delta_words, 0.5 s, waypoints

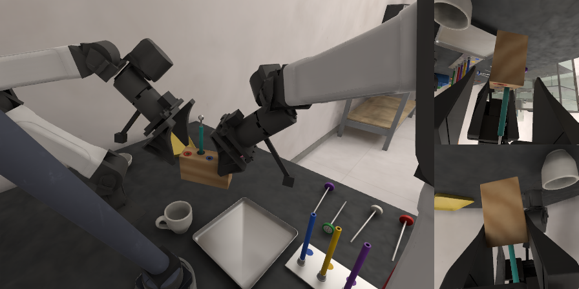R 10 296 422, -72 63 29, -31 8 -95, 44. L -102 269 452, 64 75 -13, 29 -9 95, 75. Camera 1275, -1 49 87, 100 3 0

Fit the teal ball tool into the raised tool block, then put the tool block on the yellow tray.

R right 0 tipaway 0 close 10 L right 22 down 26 tipnear 2 ccw 1 tipright 3 close 26
